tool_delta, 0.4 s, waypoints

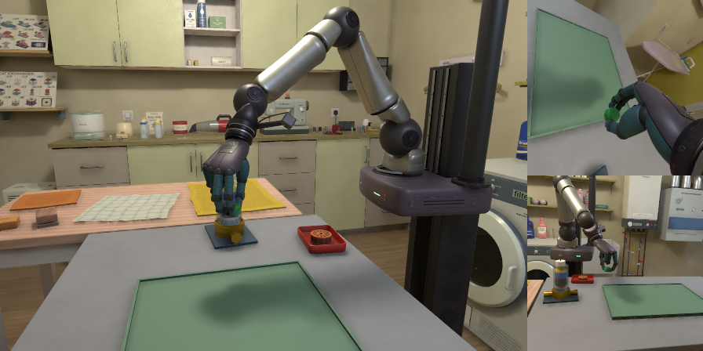R -63 214 657, 0 100 0, -42 0 -91, 24, tips 16 26 124, 24 65 125, 7 66 125, -10 42 56, -22 41 51. Base. Camera 1187, 0 22 97, 100 0 0

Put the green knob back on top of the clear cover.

R444414447501501497485t501517496i498491497m500490497r500501500l501500500 B500500500
